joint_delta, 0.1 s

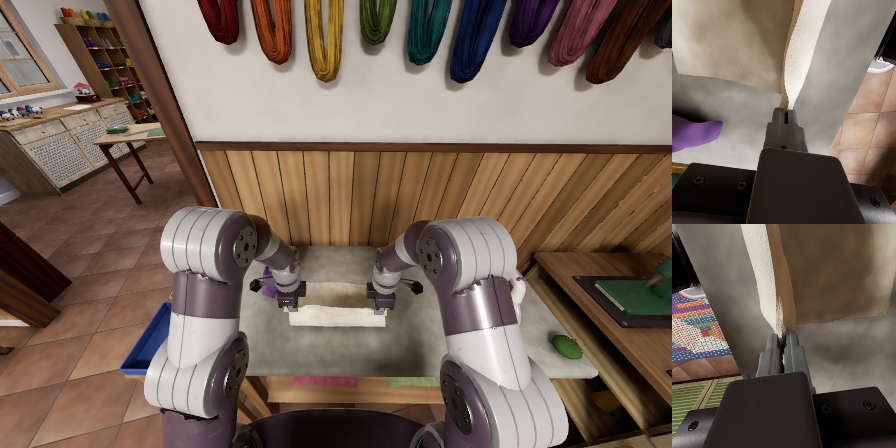R joints -9 17 20 109 1 34 -82, 414 -124 986, -1 0 -100, 100 1 -1, 8. L joints -9 31 -6 123 -2 31 -79, 419 141 986, 1 1 -100, -100 1 -1, 2. Torso joints 737. Base. Camera 40 11 1626, 78 0 -63, 0 -100 1

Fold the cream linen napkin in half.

R512526494473510518480499 L498527496466506523501498 B500500500
